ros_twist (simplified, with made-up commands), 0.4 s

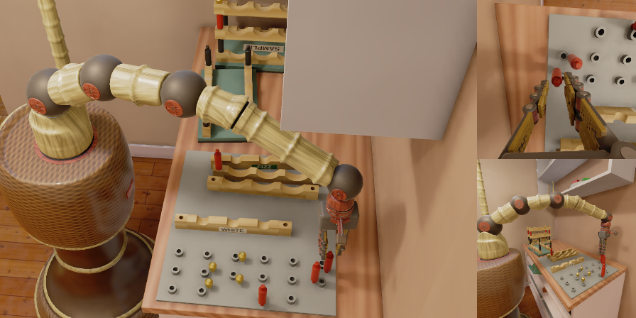R 830 -181 122, 0 0 -100, -98 -21 0, 28. Base. Camera 780 -1079 1484, -14 64 -76, 98 21 -1

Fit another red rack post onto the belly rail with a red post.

twist: {linear: {x: 0.000, y: 0.001, z: -0.021}, angular: {x: 0.00, y: 0.00, z: 0.00}}
gripper: {position: 0.028}
cmd_vel: {linear: {x: 0.000, y: 0.000}, angular: {z: 0.000}}
